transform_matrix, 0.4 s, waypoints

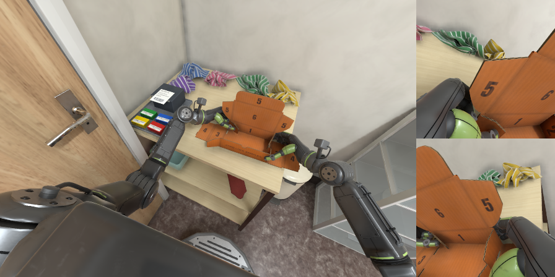R 521 -68 836, 2 87 -50, 100 -4 -2, 96, tips 15 -20 118, 21 107 122, 5 105 126, -12 111 119, -28 107 100. L 580 88 835, -3 -88 -47, -100 4 -1, 12, tips 15 -27 125, 15 -65 125, 6 -43 72, -10 -40 65, -21 -39 59. Base. Camera 93 26 1335, 59 22 -78, 35 -94 0
right matrix: 0.034 0.999 0.025 0.521 0.498 -0.039 0.866 -0.068 0.866 -0.017 -0.499 0.836; gripper: 0.096; thumb: 0.015 -0.020 0.118; index: 0.021 0.107 0.122; middle: 0.005 0.105 0.126; ring: -0.012 0.111 0.119; little: -0.028 0.107 0.100
left matrix: -0.026 -0.999 -0.027 0.580 -0.474 0.036 -0.880 0.088 0.880 -0.010 -0.474 0.835; gripper: 0.012; thumb: 0.015 -0.027 0.125; index: 0.015 -0.065 0.125; middle: 0.006 -0.043 0.072; ring: -0.010 -0.040 0.065; little: -0.021 -0.039 0.059
base: 0.000 0.000 0.000

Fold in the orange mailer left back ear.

right matrix: 0.021 0.999 0.026 0.520 0.499 -0.033 0.866 -0.066 0.867 -0.005 -0.499 0.836; thumb: 0.011 -0.015 0.120; index: 0.021 0.105 0.123; middle: 0.005 0.094 0.127
left matrix: -0.025 -0.999 -0.027 0.580 -0.474 0.036 -0.880 0.088 0.880 -0.009 -0.474 0.835; gripper: 0.011; thumb: 0.016 -0.029 0.124; middle: 0.006 -0.044 0.074
